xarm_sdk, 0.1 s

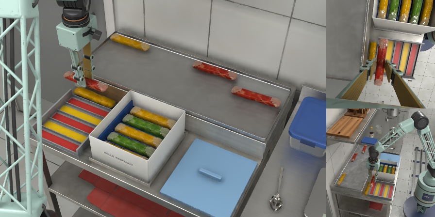R 302 -620 160, 0 0 -100, -1 100 0, 34. Base. Camera -560 349 1209, 35 -63 -69, -87 -48 0
arm.set_servo_cartesian([302.5, -620.4, 160.0, 179.9, -0.1, -179.6])
arm.set_gripper_position(164)
base.move(0.0, 0.0, 0.0)

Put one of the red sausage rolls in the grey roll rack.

arm.set_servo_cartesian([302.4, -620.3, 146.6, 179.7, 0.0, -179.6])
arm.set_gripper_position(159)
base.move(-0.1, 0.0, 0.0)
